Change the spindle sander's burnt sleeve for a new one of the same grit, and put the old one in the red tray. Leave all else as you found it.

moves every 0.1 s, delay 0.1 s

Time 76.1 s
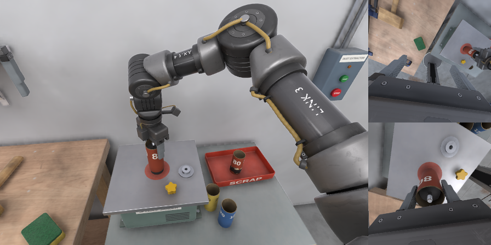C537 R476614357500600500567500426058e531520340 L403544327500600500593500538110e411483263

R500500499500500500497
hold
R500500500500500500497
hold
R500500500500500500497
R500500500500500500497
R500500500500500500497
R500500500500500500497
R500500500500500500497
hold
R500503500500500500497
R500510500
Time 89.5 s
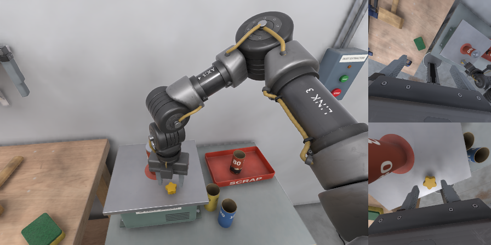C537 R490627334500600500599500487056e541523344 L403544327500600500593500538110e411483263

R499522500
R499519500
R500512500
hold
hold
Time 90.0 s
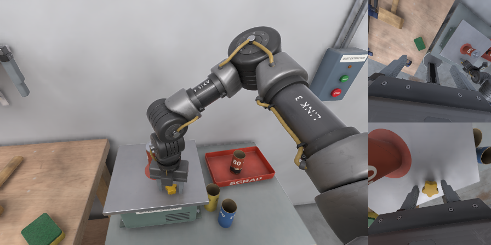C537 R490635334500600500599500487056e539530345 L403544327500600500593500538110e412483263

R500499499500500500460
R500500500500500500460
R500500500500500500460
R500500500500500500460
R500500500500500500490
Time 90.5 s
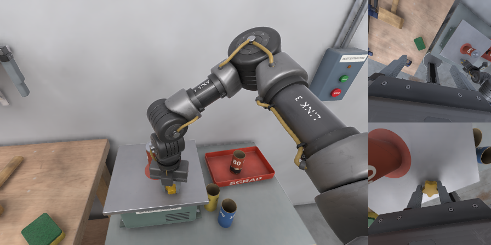C537 R490635334500600500599500487035e539530345 L403544327500600500593500538110e411483263

R500500500500500500490
R500500500501500500490
hold
R500500499500500500500
hold
R500500500
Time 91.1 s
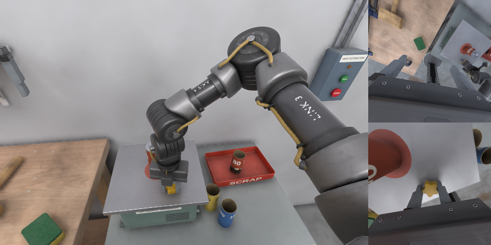C537 R490635334500600500599500487035e539530345 L403544327500600500593500538110e411483263

hold
hold
hold
R500489500
R500477500
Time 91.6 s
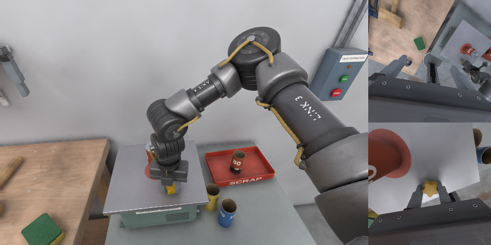C537 R490635334500600500599500487035e539530345 L403544327500600500593500538110e411483263

R499463501
R499454502
R496447506
R494447510e506463485
R490449516e501466484
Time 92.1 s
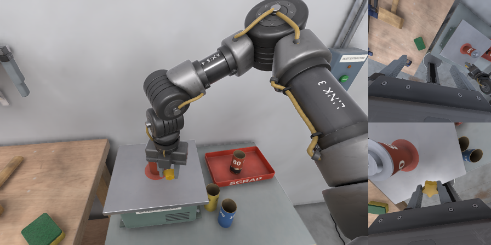C537 R489615336500600500599500487035e543518342 L403544327500600500593500538110e411483263

R486453521e496472484
R481460529
R478469535
R477482536
R479493534
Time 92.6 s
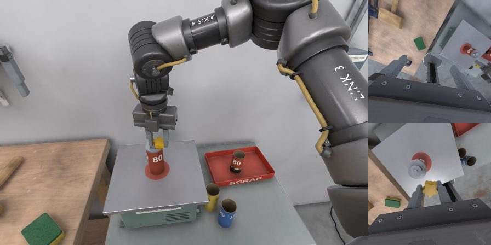C537 R480595349500600499599500487035e540505335 L403544327500600500593500538110e411483263

R485504524
R492511513
R498513505
R500510501
R501505500
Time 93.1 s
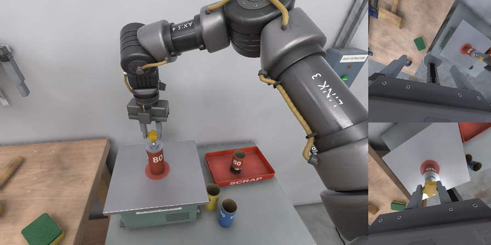C537 R475597357500600500599500487035e532509334 L403544327500600500593500538110e412483263

hold
hold
R499501499
hold
hold
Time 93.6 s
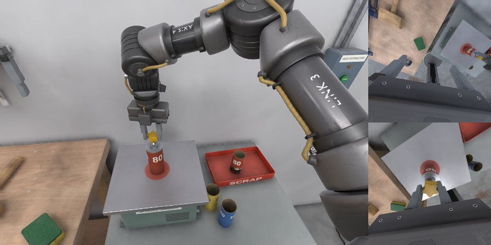C537 R475599357500600500599500487035e532509334 L403544327500600500593500538110e411483263

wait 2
R499502499
R499505499
R499508499500503500500
R500506500500522500500
R501503501500543500500
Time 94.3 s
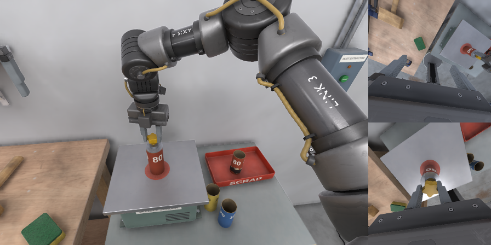C537 R475600357500600500599500483035e531511335 L403544327500600500593500538110e411483263

R501503501500556500500
R501503501500560500500
R501503500500560500500e502506504
R502503500500560500500
R502503500500560500500e501500500
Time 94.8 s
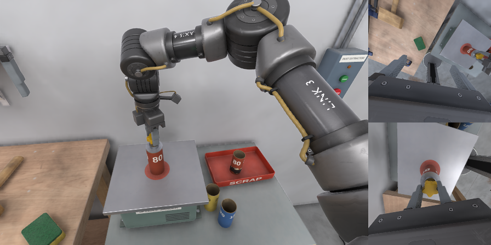C537 R475601357500600500545500411035e532515338 L403545327500600500593500538110e411483263

R502503500500559500500
R501503499500560500500e500500500
R501503499500560500500e501501501
R501503499500559500500e500499500
R501503499500559500500e501502501
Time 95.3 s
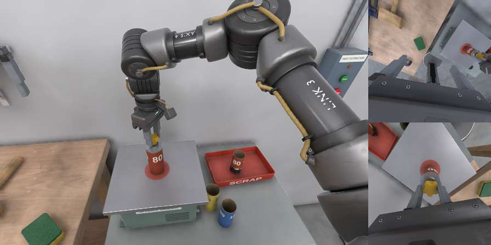C537 R475601357500600500448500414035e533515338 L403544327500600500593500538110e411483263

R501503499500560500500e501501501
R501503499500560500500e501502501
R500503498500560500500e500502501
R500503498500559500500e500500500
R500503499500560500500e500500500
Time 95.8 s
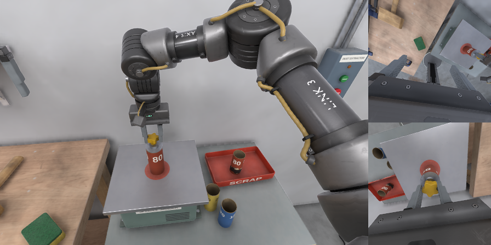C537 R476601357500600500400500499035e533515338 L403544327500600500593500538110e411483263

R500503499500559500500e500501500
R499503499500560500500e500503501
R499503499500560500500e499502501
R499502499500560500500e499502501
R499501500500559500500e499499499
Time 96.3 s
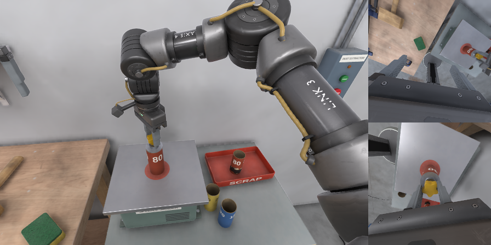C537 R475601356500600500445500584035e533515338 L403544327500600500593500538110e411483263

R499500500500560500500
R499500500500560500500e499499499
R499499500500560500500e499498499
R499498500500559500500e499496498
R500497501500559500500
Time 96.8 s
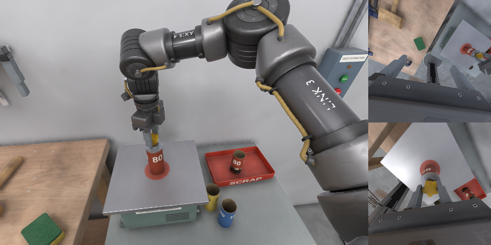C537 R475601356500600500542500591035e532515338 L403544327500600500593500538110e411483263

R500497501501555500500
R500496500501537500500
R500496500500516500500
hold
hold
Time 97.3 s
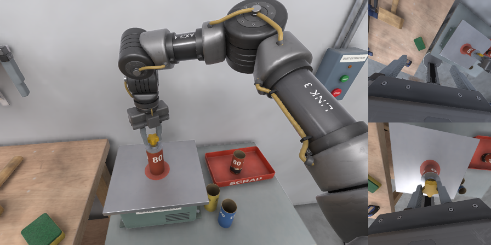C537 R475601356500600500588500548035e533518339 L403544327500600500593500538110e411483263

hold
R500496500501500500516
Re499494497
hold
hold
hold
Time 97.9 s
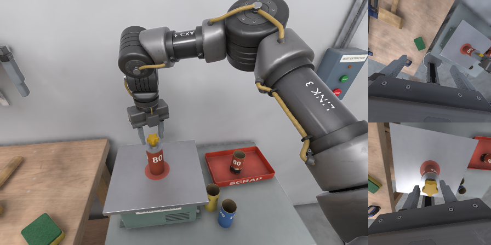C537 R475600357500600500588500548050e532516338 L403544327500600500593500538110e411483263

hold
R501502500499487500500
R501501500499466500500
R501500500500449500500
R500499499500443500500e497487493
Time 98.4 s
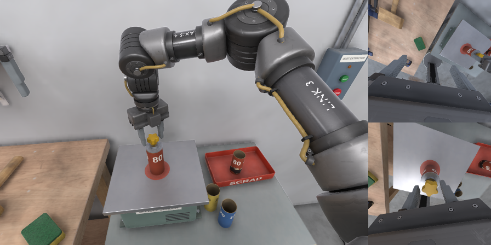C537 R475600357500600500577500564051e533516338 L403544327500600500593500538110e411483263

R500500499500441500500
R500500499500442500500
R500500500500442500500e497488492
R501501501500441500500
R501500500501441500500
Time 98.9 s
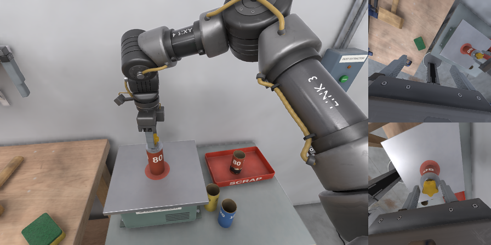C537 R475600357500600500488500599051e531510335 L403545327500600500593500538110e411483263

R501500499500441500500e498494496
R500499499500441500500e500499499
R501501500500441500500e501502501
R501501501500441500500e501501501
R501500501500441500500e501501501
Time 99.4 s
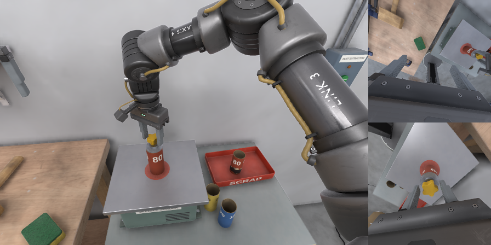C537 R475600357500600500409500542051e530507333 L403544327500600500593500538110e411483263

R500500500500442500500
R500500500500441500500e500501500
R500500499500441500500e500501501
R500500499500441500500e501501501
R501500500500441500500e501500501
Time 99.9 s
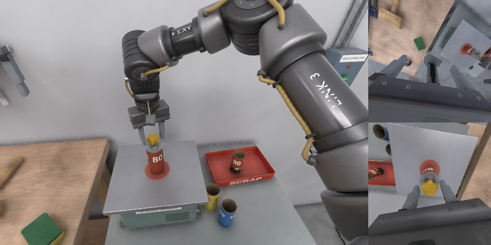C537 R475600357500600500416500446051e531508333 L403544327500600500593500538110e412483263

R501501500500441500500
R501501500500441500500e501500500
R500500500500441500500e500501500
R500500500500441500500e501501501
R501500500500441500500e500500501
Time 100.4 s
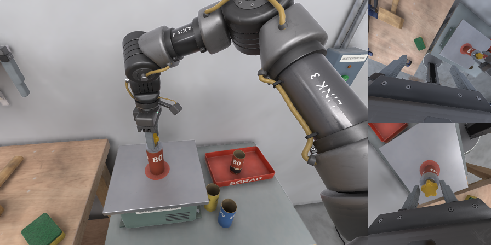C537 R476601357500600500501500400051e531507333 L403544327500600500593500538110e411483263

R501500500500440500500e500499500
R500500500500442500500e500501500
R500500500500441500500
R500500499500441500500
R501500499500453500500
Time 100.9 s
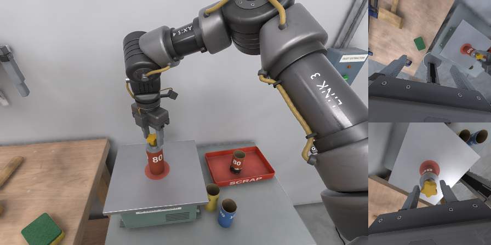C537 R476601357500600500579500439051e531507333 L403544327500600500593500538110e411483263

R500500500500474500500
R500500500
hold
R500500500500501500460
R500500500500500500460
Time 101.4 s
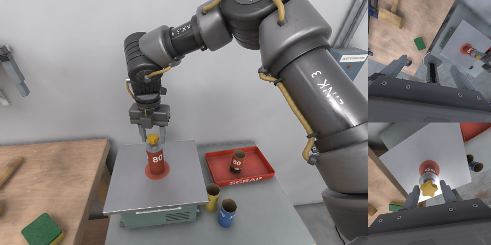C537 R476601357500600500599500488051e530505331 L403544327500600500593500538110e412483263

R500500500500500500460
R500500499500500500464
hold
hold
R500500499500512500500
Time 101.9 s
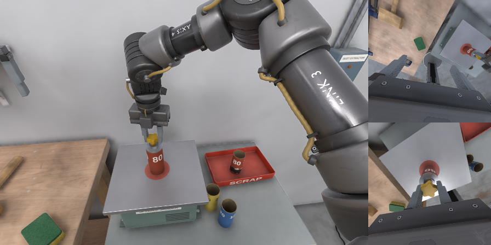C537 R476601357500600500599500488035e530505331 L403544327500600500593500538110e412483263

R500500499500534500500
R500500499500551500500
R500500499500557500500
R500500499500559500500
R499500499500559500500
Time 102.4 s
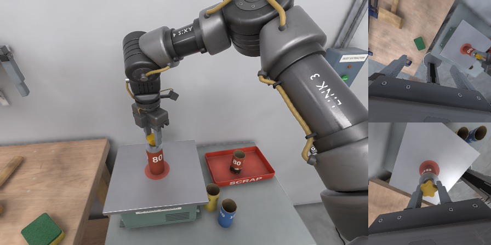C537 R476601357500600500569500428035e531508334 L403544327500600500593500538110e411483263

R499500500500559500500
R499500500500560500500
R499500500500559500500
R499500501500559500500e501505503
R499500501500559500500
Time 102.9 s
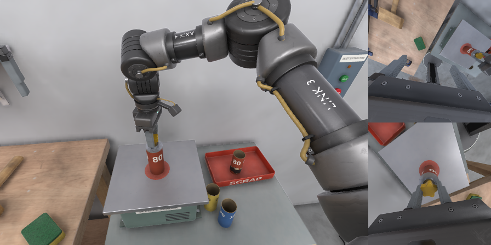C537 R475601356500600500475500403035e533515338 L403544327500600500593500538110e412483263

R499500501500559500500e499499499
R499500502500559500500
R500500502500558500500e499498499
R500500502501559500500e500499500
R500500502501560500500e500496498
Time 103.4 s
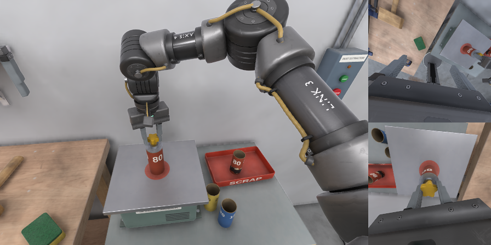C537 R475601357500600500405500469035e532516338 L403544327500600500593500538110e411483263

R501500502500559500500
R501500502500559500500e500499499
R502500502500559500500
R502500502501559500500e500498499
R502500502500559500500e500498499
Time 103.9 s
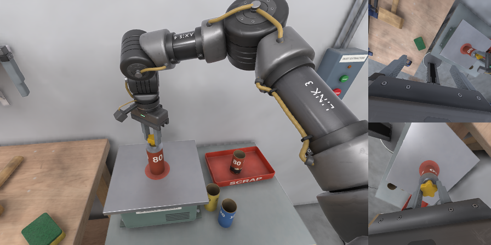C537 R475601357500600500423500564035e533516338 L403544327500600500593500538110e412483263

R502500501500559500500e500497499
R502500501500559500500e501499500
R502500501500559500500e501500501
R502500500500559500500e500498499
R502500500500559500500
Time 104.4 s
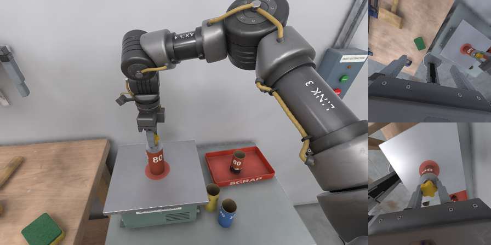C537 R475601357500600500503500600035e533516338 L403545327500600500593500538110e411483263

R502500499500560500500e501499500
R502500499500559500500
R502500499500547500500e501501501
R502500499500525500500
hold
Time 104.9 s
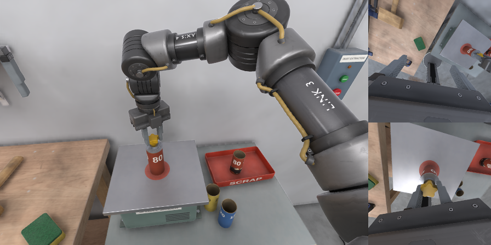C537 R476601357500600500586500551035e533516339 L403545327500600500593500538110e411483263

hold
hold
R501499499500500500516
hold
hold
hold
